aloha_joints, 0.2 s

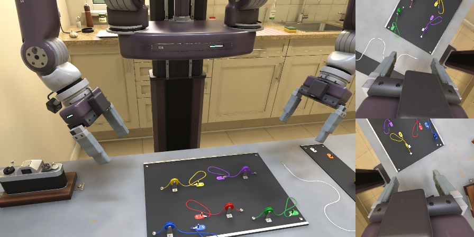R joints 26 38 25 109 -110 -30 15, 391 -233 135, 16 45 -88, 94 -34 0, 94. L joints 27 40 22 111 -110 -30 15, 391 238 137, 16 -44 -88, -94 -34 0, 94. Torso joints 811. Base. Camera 825 -155 454, -85 14 -52, 16 99 1
[0.467, 0.698, 0.375, 1.936, -1.913, -0.523, 0.261, 1.00, 0.455, 0.664, 0.443, 1.899, -1.914, -0.526, 0.268, 1.00, 0.811, 0.000, 0.000, 0.000]

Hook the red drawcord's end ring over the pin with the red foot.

done
